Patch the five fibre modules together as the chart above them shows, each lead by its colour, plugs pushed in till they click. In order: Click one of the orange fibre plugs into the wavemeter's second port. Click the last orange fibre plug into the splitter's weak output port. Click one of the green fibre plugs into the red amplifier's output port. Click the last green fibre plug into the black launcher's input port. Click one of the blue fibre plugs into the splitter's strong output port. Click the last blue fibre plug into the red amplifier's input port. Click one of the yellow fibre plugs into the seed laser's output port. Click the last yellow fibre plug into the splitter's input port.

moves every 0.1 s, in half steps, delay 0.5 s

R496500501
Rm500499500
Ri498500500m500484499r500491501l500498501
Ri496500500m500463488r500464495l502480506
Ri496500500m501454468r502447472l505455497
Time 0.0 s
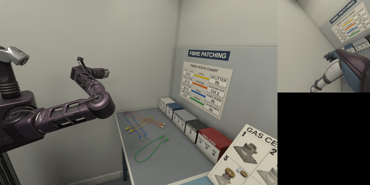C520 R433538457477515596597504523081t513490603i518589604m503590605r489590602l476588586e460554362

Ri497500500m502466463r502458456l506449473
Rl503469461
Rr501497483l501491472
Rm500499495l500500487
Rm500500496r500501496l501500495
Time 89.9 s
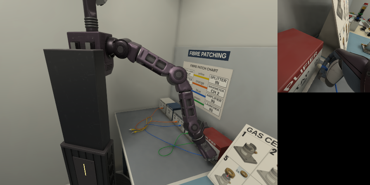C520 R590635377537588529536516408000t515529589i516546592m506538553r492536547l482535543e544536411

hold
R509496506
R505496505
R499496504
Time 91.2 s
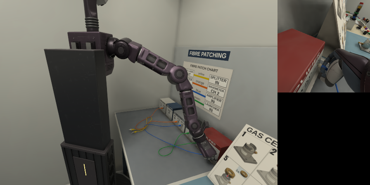C520 R591635378537589527530516406000t516530589i516546592m506538553r492536547l482535543e545535413

Rt499491501i499510499m500499504r500499503l500500501
Rt499495501i499511499m500498506l500499504
Rt499499501i499506500m500498506r500498505
R489490498t499500500m500500505r500500503l500499502
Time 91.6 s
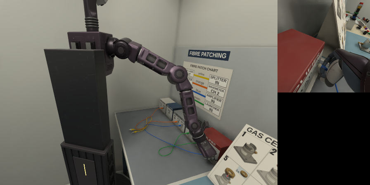C520 R591635378537589527530516406003t516528590i515548593m506538553r492536547l482535543e545535412

R478476492m500501504r500500503l500500501
R467468486r500500502l500500501
R458466484
R442468483500502500500r500500501l500500501
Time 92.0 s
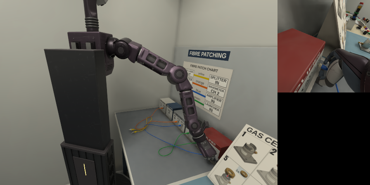C520 R591635378537589527530516406014t515521590i515558591m506536557r492535550l482534546e545535413

R419472483500506500500r500499502l501499503
R415480494500514498500l501499502
R430488516498526498500
R449496532496536499500
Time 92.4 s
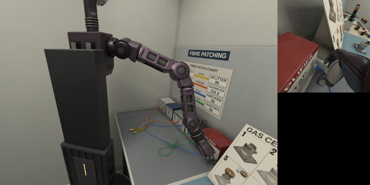C520 R587631376537589526530515406014t514521590i514558592m506537562r492535554l481534547e546530411

R459498540496540501500
R461498542496538501500
R463496540496538501500
R463496540496540499500
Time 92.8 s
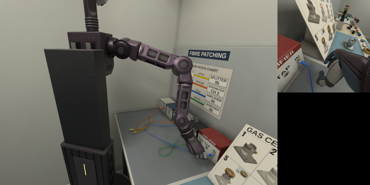C520 R571626373540589523523515404014t514521590i514558592m506537562r492534556l482533550e548523409

R465494539496540501500
R463494540496538501500
R463494540494538501500
R463494540494538501500
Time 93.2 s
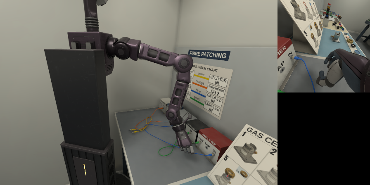C520 R563625380544589509496512401014t514521590i514558592m506537562r492534556l482533550e550520411

R465492539496540501500
R465494541496540501500
R463494540496540503500
R463496540496538503500
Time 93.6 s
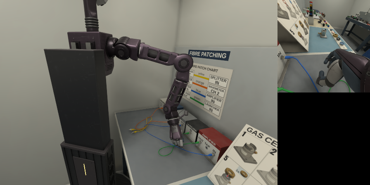C520 R556624387545589494469509405014t514521590i514558592m506537562r492534556l482533550e550519413

R465496539496538503500
R465496539496540503500
R464496537496538503500
R464498537496538503500
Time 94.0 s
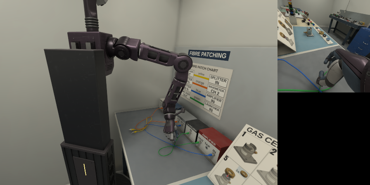C520 R548623395540589479444506418014t514521590i514558592m506537562r492534556l482533550e551519415

R465498539498538500500
R465498539498540500500
R463500540500540502500
R464500537500538502500
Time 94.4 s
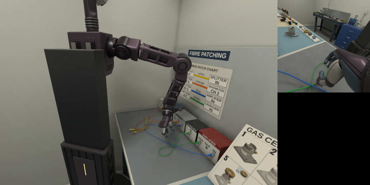C520 R541622403530589467423503437014t514521590i514558592m506537562r492534556l482533550e551520417

R462500538498538500500
R464500537498540500500
R464502537500540500500
R464504537500540500500
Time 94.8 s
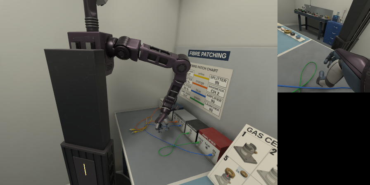C520 R534622410519589458408501460014t514521590i514558592m506537562r492534556l482533550e551522419

R464504537500538500500
R463504540500538502500
R462504538500538502500
R464504537500540500500
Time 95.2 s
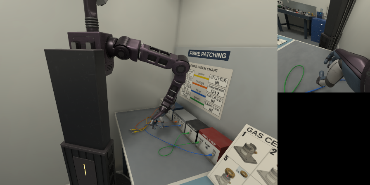C520 R526622418506589454401501488014t514521590i514558592m506537562r492534556l482533550e550523420

R464504537500540500500
R464506537500540500500
R464506535500538500500
R462506538500538500500
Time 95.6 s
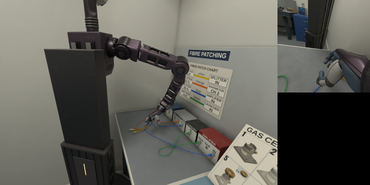C520 R518623426493589454401500515014t514521590i514558592m506537562r492534556l482533550e550524421

R462506538500540500500
R462506538500540500500
R464508537500540500500
R464508537500538502500
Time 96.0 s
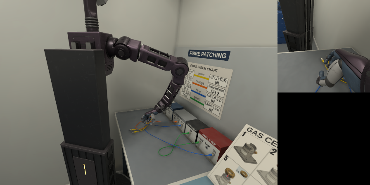C520 R511624433480588458409500542014t514521590i514558592m506537562r492534556l482533550e549526420

R464508537500538502500e490522481
R461516532500536500500e485530476
R462532524500532500500e477544476
R464544513500522500500e471552477
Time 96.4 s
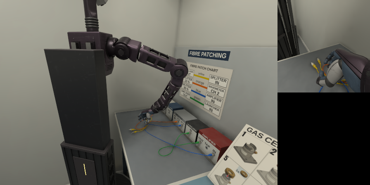C520 R503626441469588464425500566014t514521590i514558592m506537562r492534556l482533550e549528420

R472550501e468554480
R481540496e475540486
R491522496e486520492
Re498504498
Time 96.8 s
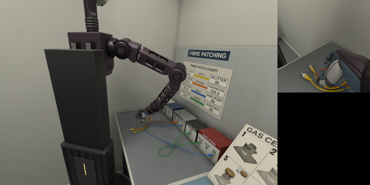C520 R496629448460588473445500583014t514521590i514558592m506537562r492534556l482533550e547533417

hold
hold
R499504486500492500500i500499500
R500510469500482500500t500503500i500497499r500500499
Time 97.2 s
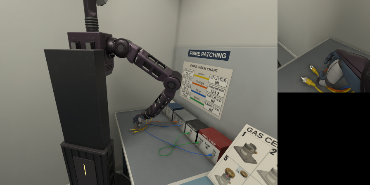C520 R491638449458588476450500587014t514521590i514558592m506537562r492534556l482533550e541543413

R500516457500474500500t500501501i500499500e490512490
R500518457500474500500t500503499i500497499e488512488
R498518466500480500500t500499500i500500501e488514492
R497520482500488500500t500500501
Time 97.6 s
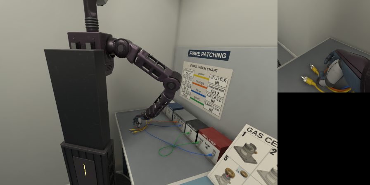C520 R491638449459588476450500587014t514521590i514558592m506537562r492534556l482533550e540543413

R495522493t500499500i500501500
R496520499
R498516498t500505500i500496501
R496508501t500504500i500496501
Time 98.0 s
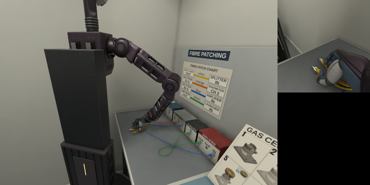C520 R491641440463588470436500577011t514523590i514555591m506537562r492534555l482533550e539545411

Ri500495500
Rt499503500i500495500
hold
Ri500495500
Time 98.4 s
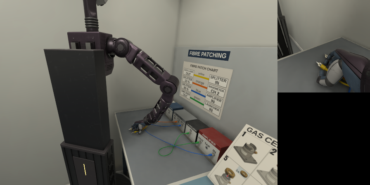C520 R491645438464588469433499575011t514522590i515556591m506537562r492534555l482533550e537548411

Rt499499500i500499500
Rt500503499i501495498m500500499r500500499l500501499
Rt500508497i501492496m500500497r500500497l500500498
Ri502492496l501500498
